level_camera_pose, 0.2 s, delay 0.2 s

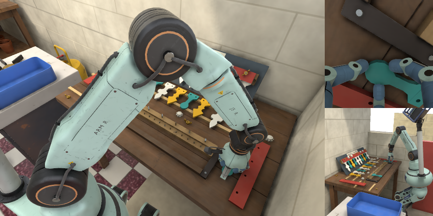R 229 661 325, 0 100 1, 60 -1 80, 36, tips 0 -26 146, 22 13 146, -23 14 146. Base. Camera 676, -1 71 70, 100 2 0
R557665331500600501560499580036t500500500i500500500m500500500 B500500500

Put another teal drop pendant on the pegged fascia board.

R554655332500600501560499580021t500508498i490494496m510494497
